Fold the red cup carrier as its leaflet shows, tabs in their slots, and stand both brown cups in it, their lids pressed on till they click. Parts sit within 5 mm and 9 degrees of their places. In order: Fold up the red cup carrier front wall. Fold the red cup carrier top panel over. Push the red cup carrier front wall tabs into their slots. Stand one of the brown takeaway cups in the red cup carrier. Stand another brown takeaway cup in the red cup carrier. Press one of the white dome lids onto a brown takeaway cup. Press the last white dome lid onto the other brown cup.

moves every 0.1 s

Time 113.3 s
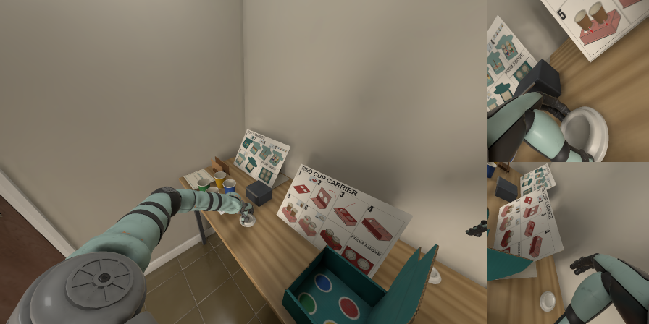C531 R632591304501600500516500599081t513484600i518596601m503595602e630561209 L497669395500600500446500416060t513500605i518427605m503427605e438584334 E534529

L499482499e495487504
L499464499e488475506
L499453498e485469505
L500447496499499499500
L504446489
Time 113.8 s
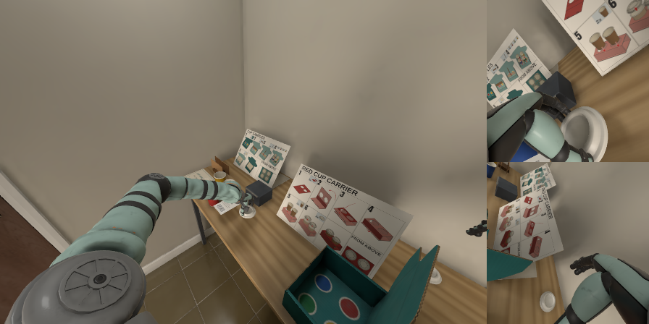C531 R632590304501600500516500599081t513484600i518596601m503595602e630560208 L497651394501600500447501415059t513499605i518427605m503428605e431572335 E534529

L508447481500499500500
L511451475500498500500
L513454471499497500500t501487500i499509500m501504500
L514455469499497501500
L514454469499498501500
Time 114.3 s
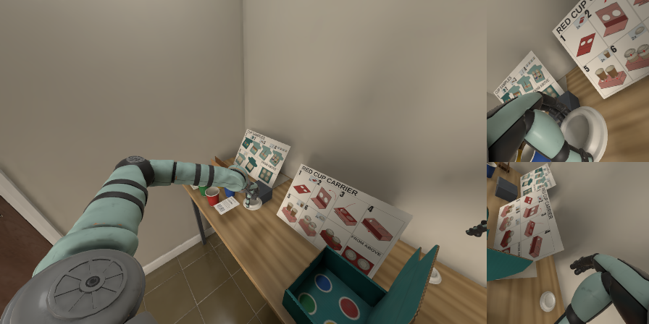C531 R632591304501600500516500599081t513484600i518596601m503595602e630560208 L504625381500600501450501413058t513498605i518427605m503428605e425558335 E534529

L514454469499498500500e501475500
L513455469499497500500
L513455469
L514455469500498501500
L514454469500497501500
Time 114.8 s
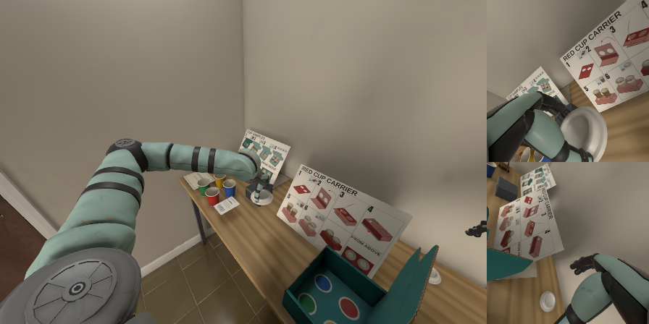C531 R632591304501600500516500599081t513484600i518596601m503595602e630561208 L512601365501600501454501411058t513498605i518427606m504428605e427546335 E534529

L514454468499497500500
L514455468499497500500
L513455468
L513454469500498501500
L513454469500497501500
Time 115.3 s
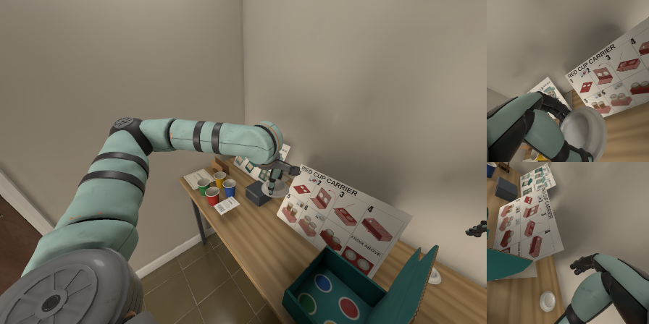C531 R632591304501600500516500599081t513484600i518596601m503595602e630561208 L520577349501600500459501409057t513498605i518428606m504428605e435533335 E534529

L514455468499497500500
L513458471499498500500
L507473482500499500500
hold
hold
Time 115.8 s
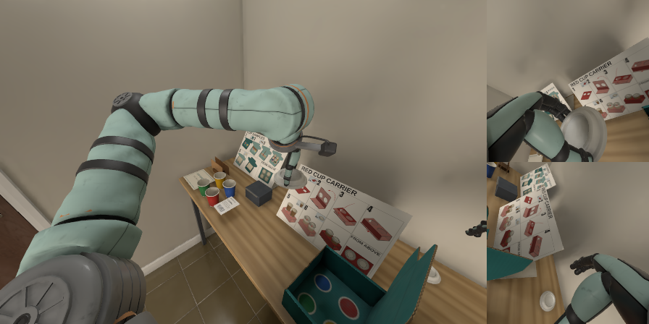C531 R632591304501600500516500599081t513484600i518596601m503595602e629561209 L526561338500600500462500408057t513498605i518428606m504428605e443521333 E534529

hold
hold
hold
L498499499
hold
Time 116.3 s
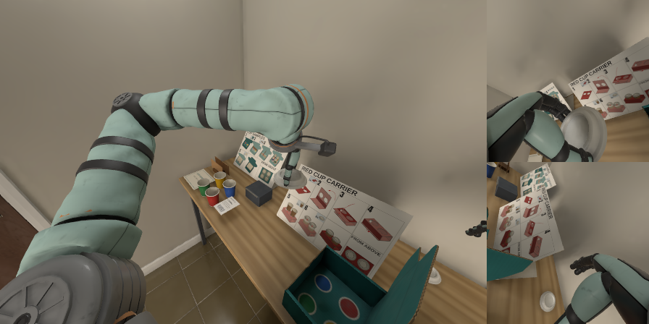C531 R632591304501600500516500599081t513484600i518596601m503595602e630561208 L526561338501600500462500408057t513498605i518428606m504428605e443522332 E534529

hold
hold
B499498501
B494492506
B488482512
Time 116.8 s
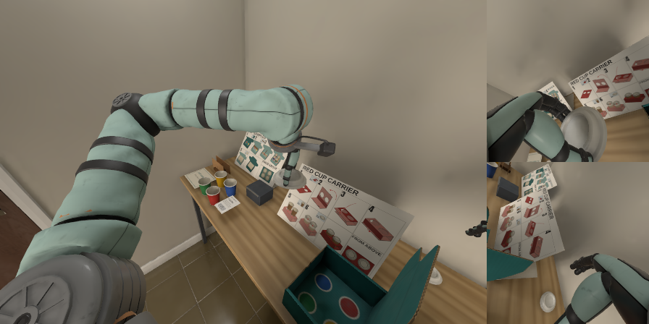C531 R632591303501600499516501599081t513484600i518596601m503595602e630560207 L526561338501600499462500408057t513498605i518428606m504428605e443521332 E534529

B482473517
Lt502488500m500504499 B476465522
B472458527
B469453530
B466449532
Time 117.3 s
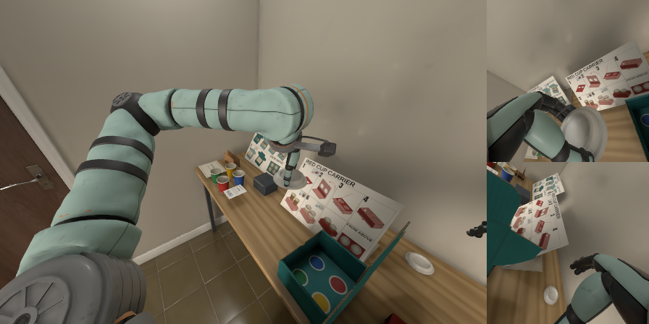C531 R632591304501600500516500599081t513484600i518596601m503595602e629560210 L526561338501600500462500408057t514498605i517428606m503429605e443521337 E534529

B464447534
B464446535
B466447534
B468451531
Lt499488500 B470456528
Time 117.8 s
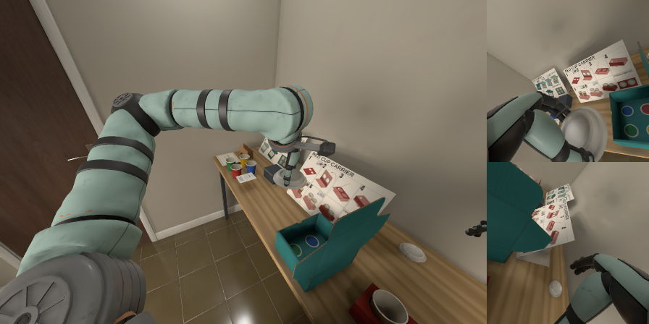C530 R632591304501600500516500599081t513484600i518596601m503595602e628561211 L526561339500600500462500408057t514498605i517428606m503429605e443522337 E534529

B474462525
B479469520
B485477514
B491487509
B496494505
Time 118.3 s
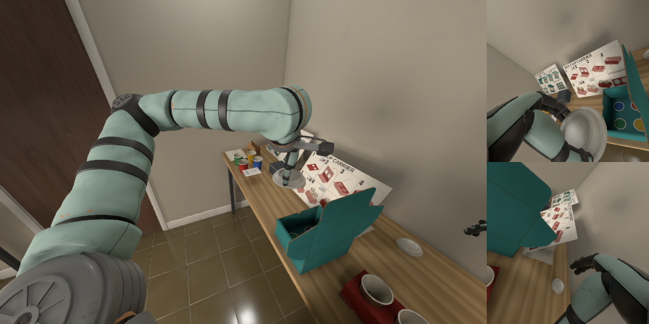C530 R631591305501600500516500599081t513484600i518596601m503595602e629561211 L525561339500600500462500408057t513498605i517428606m503428605e442522335 E534529

B497492508
B495482519
B491471531
B487461541
B485452550
